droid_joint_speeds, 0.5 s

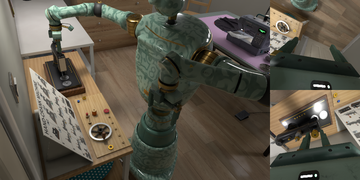R joints 85 88 -75 93 127 -114 66, 391 -553 294, 2 0 -100, 39 92 1, 33. L joints 138 63 -115 131 147 -107 98, 338 258 381, 0 0 -100, 0 100 0, 110. Torso joints 363. Base. Camera 802 599 940, -53 -57 -63, -77 64 7

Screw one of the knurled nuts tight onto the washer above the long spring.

[-0.12, 0.01, 0.12, 0.00, 0.00, 0.01, -2.08, 0.70, 0.00, 0.00, 0.00, 0.00, 0.00, 0.00, 0.00, 0.00, 0.000, 0.000, 0.000, 0.000]
